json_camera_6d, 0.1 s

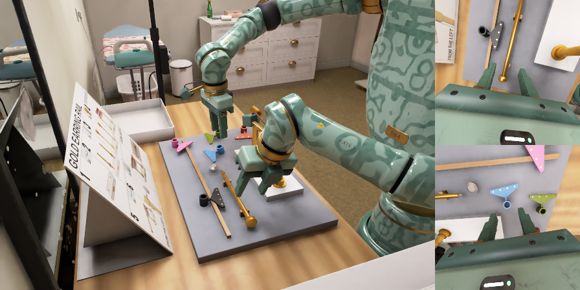R 5 -44 948, 8 84 53, -45 -45 77, 44. L 74 98 712, -24 69 69, 93 -3 36, 47. Base. Camera 1387, -2 -86 -51
{"right": {"position": [0.005, -0.044, 0.948], "rotation": [-0.888, 0.304, -0.344, -0.452, -0.447, 0.772], "gripper": 0.044}, "left": {"position": [0.074, 0.098, 0.712], "rotation": [-0.263, -0.727, 0.635, 0.934, -0.026, 0.357], "gripper": 0.047}, "base": [0.000, 0.000, 0.000]}

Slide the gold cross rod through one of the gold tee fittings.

{"right": {"position": [0.005, -0.038, 0.950], "rotation": [-0.887, 0.312, -0.339, -0.452, -0.447, 0.772], "gripper": 0.044}, "left": {"position": [0.084, 0.124, 0.666], "rotation": [-0.259, -0.855, 0.450, 0.948, -0.137, 0.286], "gripper": 0.047}, "base": [0.000, 0.000, 0.000]}
